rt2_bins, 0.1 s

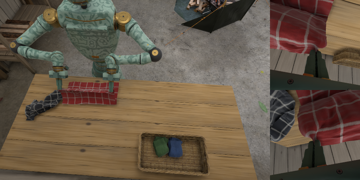R 491 -190 947, 73 0 -68, 0 100 0, 2. L 485 175 947, 73 0 -68, 1 100 0, 2. Base. Camera 988 364 1900, -48 -2 -88, -6 100 1

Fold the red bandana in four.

0 122 128 124 128 122 129 253 122 128 124 128 121 128 252 128 128 128
